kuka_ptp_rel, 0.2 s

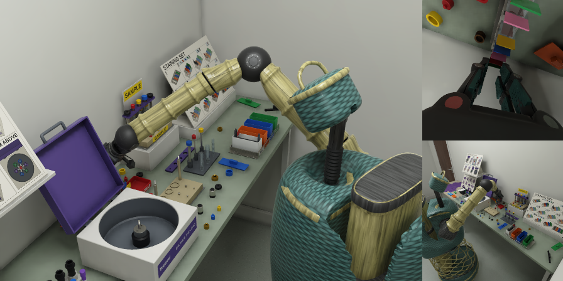R joints 131 -9 51 85 -80 -35 68, 808 333 901, 57 29 -77, -46 89 0, 25. Torso joints 432. Base. Camera -598 977 1922, 66 -55 -52, -65 -76 -2

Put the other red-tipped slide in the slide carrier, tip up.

PTP_REL {A1 0.63, A2 1.62, A3 2.76, A4 -0.89, A5 2.04, A6 -3.03, A7 -3.43}
GRIP(21.5)
